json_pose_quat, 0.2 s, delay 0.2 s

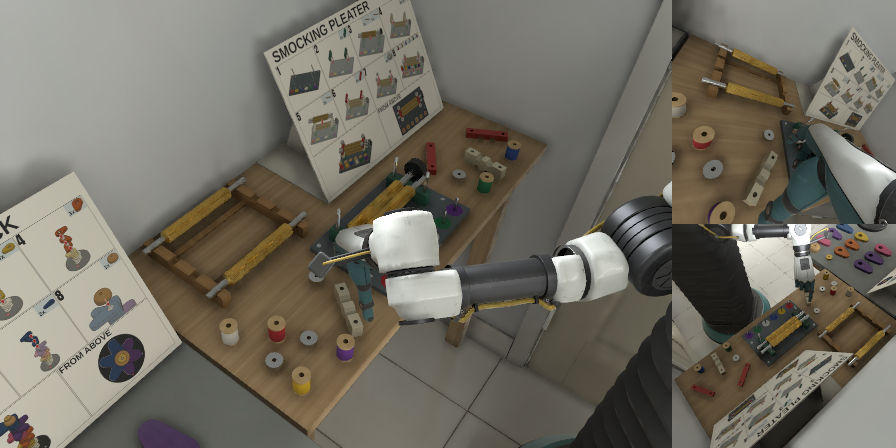R 536 -279 74, 0 1 -100, 23 -97 -1, 72, tips 15 -12 123, 15 106 123, 6 44 74, -10 40 66, -21 39 59. Base. Camera 665 286 789, -12 -69 -71, -99 14 3
{"arm": {"position": [0.536, -0.279, 0.074], "rotation": [0.005, -0.994, -0.114, 0.001], "gripper": 0.072, "thumb": [0.015, -0.012, 0.123], "index": [0.015, 0.106, 0.123], "middle": [0.006, 0.044, 0.074], "ring": [-0.010, 0.040, 0.066], "little": [-0.021, 0.039, 0.059]}, "base": [0.000, 0.000, 0.000]}

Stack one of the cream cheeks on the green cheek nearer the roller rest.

{"arm": {"position": [0.540, -0.278, 0.064], "rotation": [0.002, -0.996, -0.091, 0.002]}}
